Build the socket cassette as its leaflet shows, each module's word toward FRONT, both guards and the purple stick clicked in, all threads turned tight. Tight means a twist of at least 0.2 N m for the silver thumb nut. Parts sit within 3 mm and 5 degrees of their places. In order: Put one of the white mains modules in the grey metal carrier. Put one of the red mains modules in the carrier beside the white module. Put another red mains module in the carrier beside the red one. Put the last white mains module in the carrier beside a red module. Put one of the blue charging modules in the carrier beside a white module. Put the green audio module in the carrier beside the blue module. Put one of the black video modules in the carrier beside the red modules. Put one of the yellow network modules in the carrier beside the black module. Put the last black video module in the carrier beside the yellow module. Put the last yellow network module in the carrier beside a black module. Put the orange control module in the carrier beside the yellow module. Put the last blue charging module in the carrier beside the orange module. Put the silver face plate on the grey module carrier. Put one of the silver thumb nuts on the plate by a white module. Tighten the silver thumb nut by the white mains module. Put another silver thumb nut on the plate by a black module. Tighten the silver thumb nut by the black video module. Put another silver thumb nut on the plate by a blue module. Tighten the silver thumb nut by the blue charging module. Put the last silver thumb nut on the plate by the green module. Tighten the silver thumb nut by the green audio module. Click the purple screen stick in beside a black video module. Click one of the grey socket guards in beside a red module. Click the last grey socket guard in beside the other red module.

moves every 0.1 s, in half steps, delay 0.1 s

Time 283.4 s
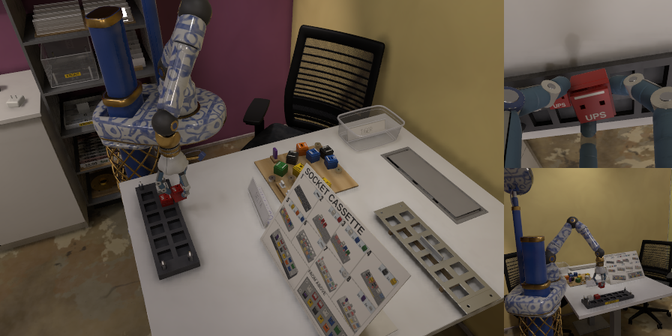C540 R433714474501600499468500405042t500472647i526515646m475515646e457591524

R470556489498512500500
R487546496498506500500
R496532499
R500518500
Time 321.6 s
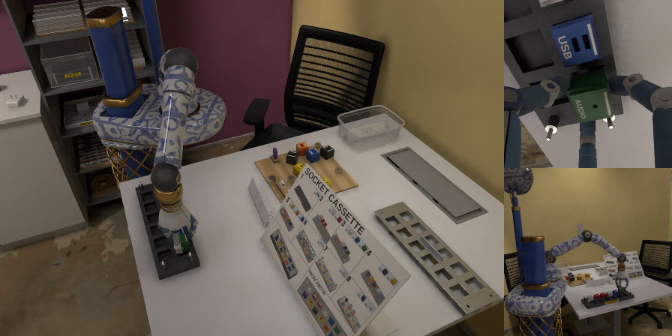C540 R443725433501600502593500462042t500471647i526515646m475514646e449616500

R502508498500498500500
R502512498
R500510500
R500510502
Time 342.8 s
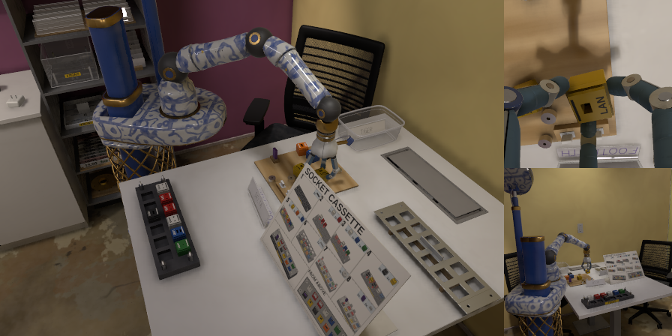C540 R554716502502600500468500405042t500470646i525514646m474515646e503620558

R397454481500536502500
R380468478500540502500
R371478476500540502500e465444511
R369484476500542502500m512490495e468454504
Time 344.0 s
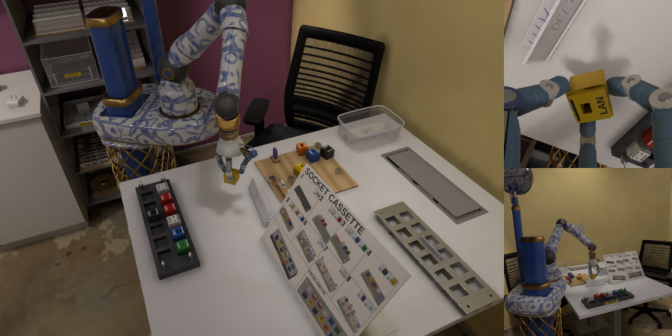C540 R473707488502600499406502467042t500470646i524514646m474515646e480591550

R366502479500542502500
R366502481500542502500
R364504479500542502500
R366504479500542502500i488492496
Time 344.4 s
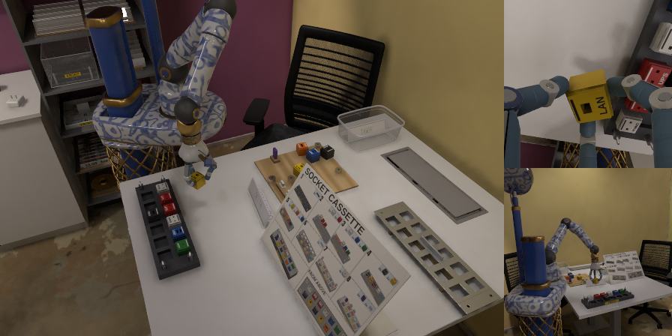C540 R444708484502600499400502498042t500470646i524514646m474515646e473591538

R372508481500540502500
R375514483500540500500e462526428
R391526484500536500500e464534427
R414540488500530500500
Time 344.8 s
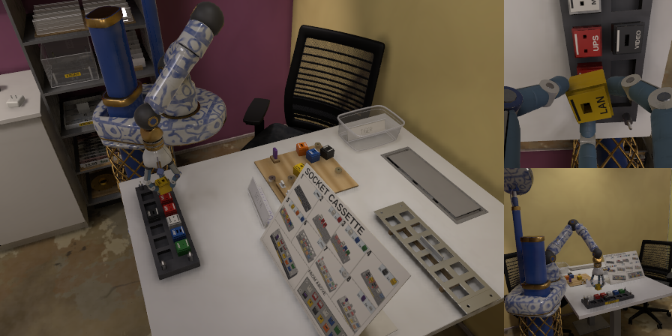C540 R419711480502600499404502526042t500470646i524514646m474515646e465597523

R442552493500522502500
R469556496498514502500
R488546500
R496532501498502500500
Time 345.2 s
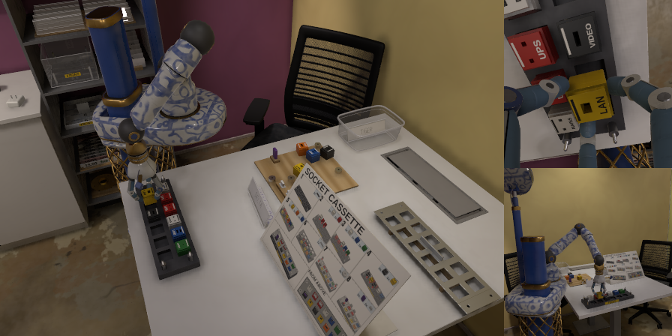C540 R410722479501600499407501537042t500470646i524514646m474515646e460604513

R500518500
hold
hold
hold
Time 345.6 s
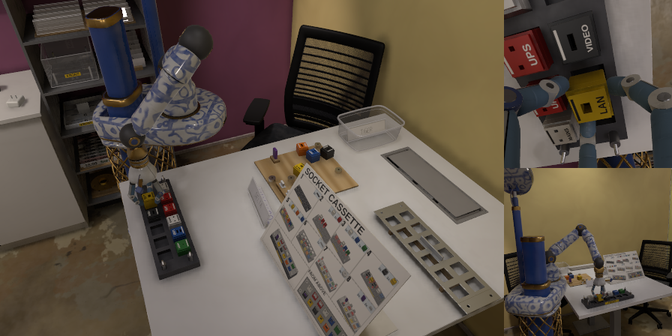C540 R410725479501600499407501537042t500470646i524514646m474515646e459605511

hold
Rt500512495i489491495m513490494
R500500498500502498500
R499502496
R500504498
R500506500
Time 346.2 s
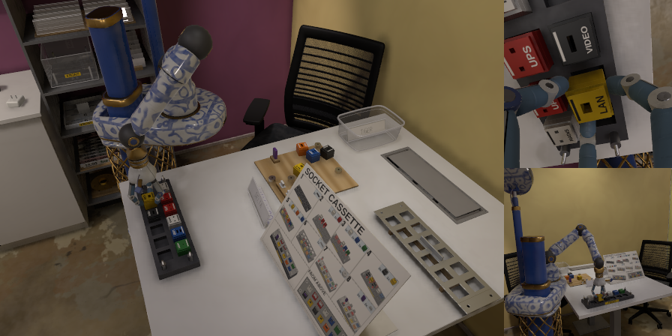C540 R410725478502600498408502538042t500470646i525513646m474515646e459606511

R500508500m512490495
R500510500
R500512500
R500512500498500498500
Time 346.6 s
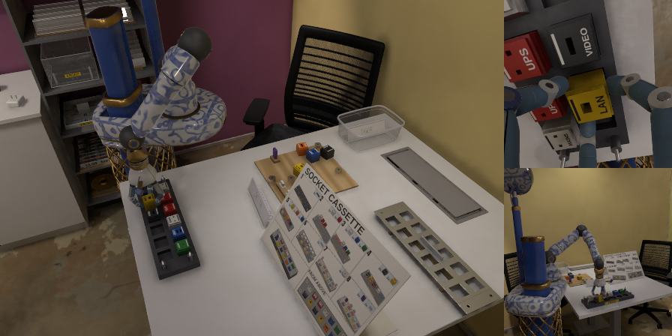C540 R410727479502600498408502538042t500470646i525513646m474515646e458607510

R502512500
R500510500500500500500
R502510500
R502510500
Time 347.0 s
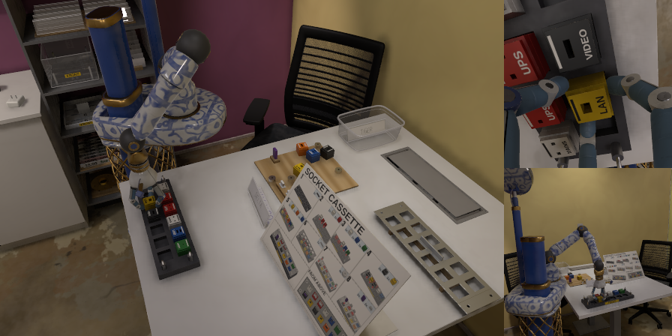C540 R410730479502600498408503538042t500470646i525513646m474514646e458608508

hold
R500502500
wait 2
Rt500506498i494496498m506495498
Rt500501500i500500501m501500500
Rt500499500i501500500m499500500
Rt500499500i501501500m499501500
Rt500498500i502501500m498501500
Rt500498500i502501500m498501500
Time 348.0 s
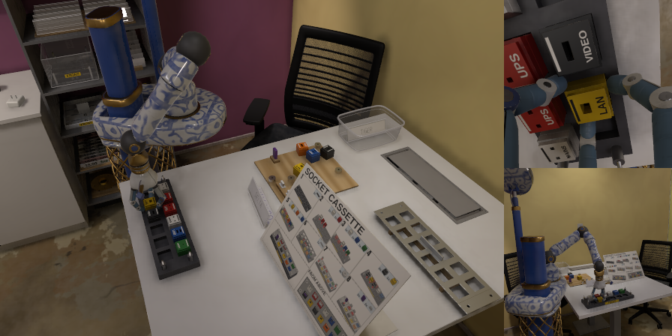C540 R410731478502600498408503538049t500466646i527515647m471516646e457609508

Rt500498500m498501500
Rt500499500i503501500
Ri503502500
Rt500499500m499501500
R500496500
R500488500m499501501
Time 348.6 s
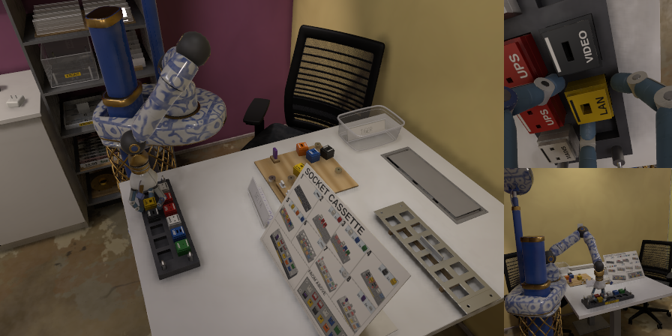C540 R410730478502600498408503538053t500465646i530517647m470517646e457608508

R504474501500496500500i500501500
R511458502500488500500
R523450506500474500500
R545450510500456500500
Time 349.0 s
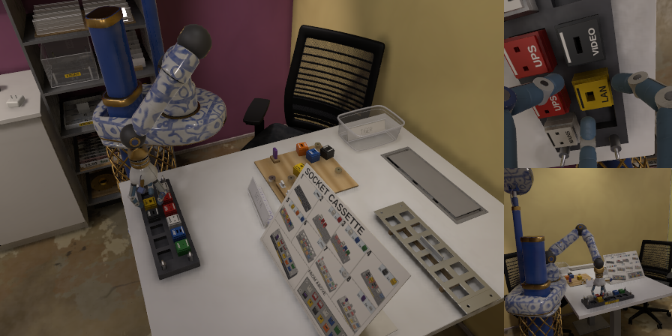C540 R413723479502600498404503529054t500465646i530518647m469518647e459602513

R568456516500438502500e532456561
R592470523498424502500e535460567
R605484527498414502500
R612492532500410502500
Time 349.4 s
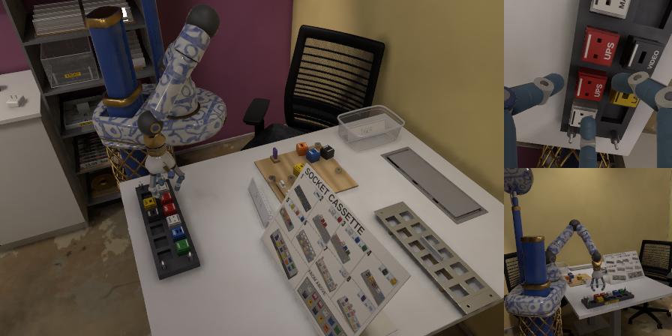C540 R431716483502600497403501475054t500465646i530518647m469518647e465593528

R612496534500410502500
R615496535500410502500
R615498537500410500500
R613498540500408500500
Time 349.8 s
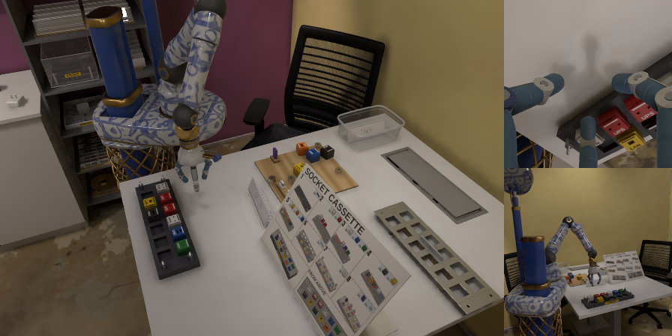C540 R455715491501600498439499420054t500465646i530518647m469518647e469588540

R612496542500408500500
R612496544500410500500
R610496544498412500500
R611498546498410500500
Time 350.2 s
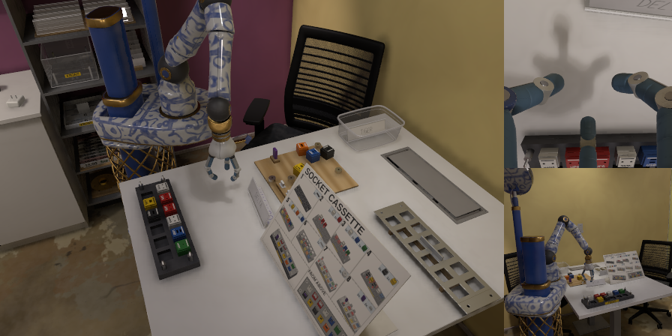C540 R479714500501600498503498400054t500465646i530518647m469518647e472586549

R609498549500410500500
R609498551500410502500e524508532
R608498553500410502500e526510530
R608498555500408500500e523512524
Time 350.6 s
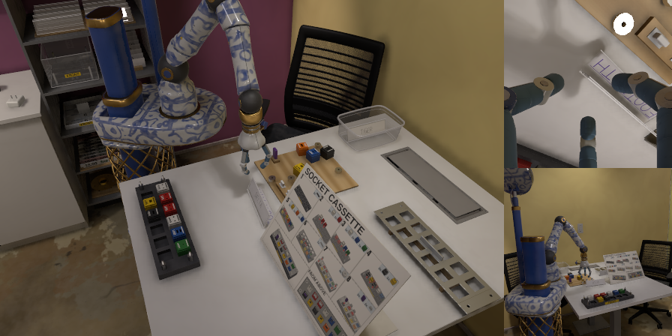C540 R502714511500600499565499424054t500465646i530518647m469518647e478587556

R606498555500408500500e522514520
R606498555500410500500e525518516
R605498558500412500500e527520513
R605498558500412500500e529524511
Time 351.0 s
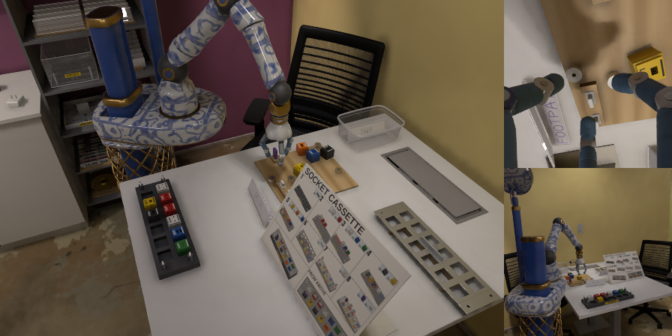C540 R525714523500600499598500481054t500465646i530518647m469518647e483591560

R605498558500410500500e530528509
R603498558500410500500e531532504
R605498560502408500500e533538504
R601498560502410500500
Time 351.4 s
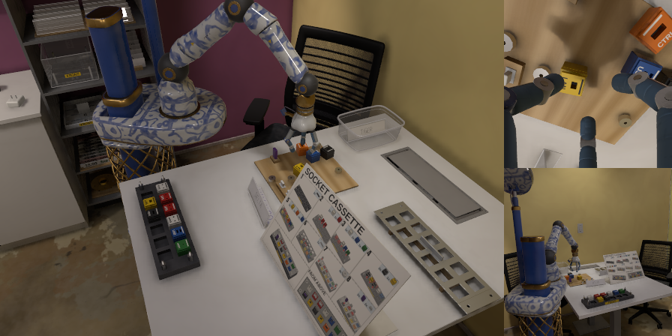C540 R547713535499600500588501547054t500465646i530518647m469518647e490599562

R599500559500414498500
R587506553500422498500
R574514545500436498500
R553522533502454498500
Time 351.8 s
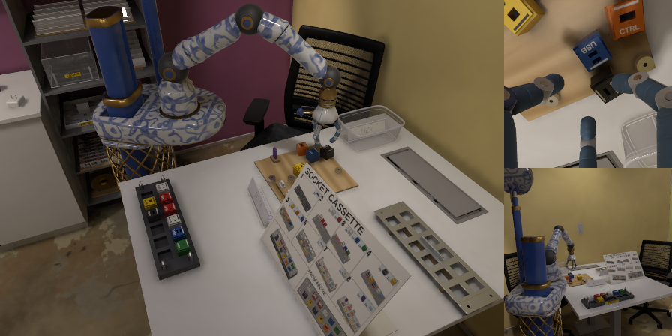C540 R566715546499600500548501588054t500465646i530518647m469518647e498610562

R532524520502472498500
R514520508500488498500
R504514501500496498500
hold
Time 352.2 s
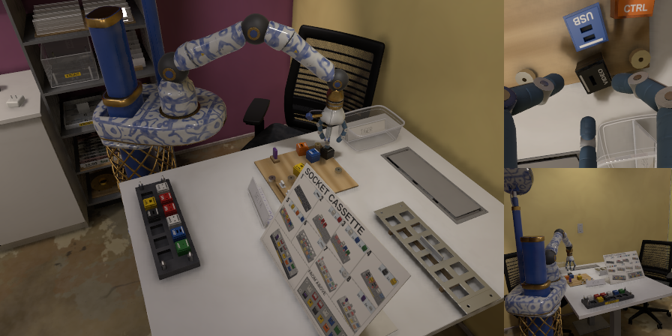C540 R571719549500600500535500594054t500465646i530518647m469518647e501615562

hold
hold
R498502500500498500500
R498504502500492500500
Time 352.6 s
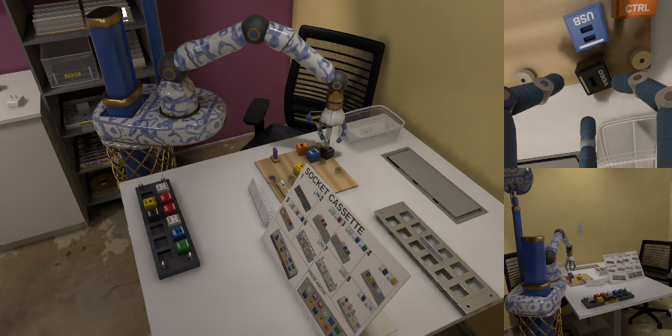C540 R570719549500600500535500594054t500465646i530518647m469518647e501615562

R499508504500486500500
R499514506500482500500
R499520504500484500500
R499524504500486500500
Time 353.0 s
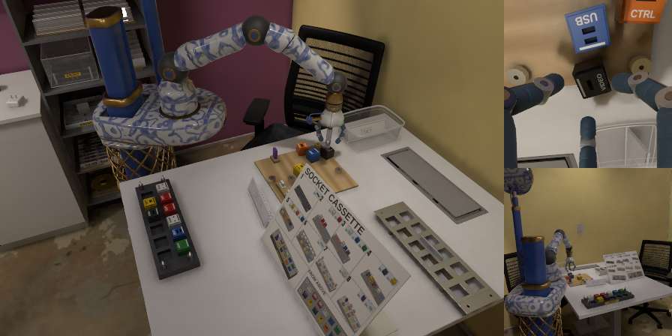C540 R570722550500600500524500597054t500465646i530518647m469518647e502616562

R498530502500490500500
R500532502
R500528500
R500524500
